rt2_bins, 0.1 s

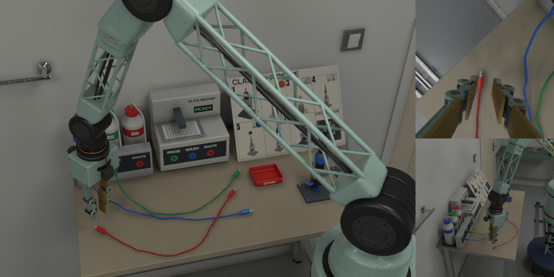R 621 -511 85, 6 -7 -100, -76 -64 0, 30. Camera 565 694 1230, -18 -78 -60, -97 23 0

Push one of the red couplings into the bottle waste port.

0 127 131 126 128 128 130 212
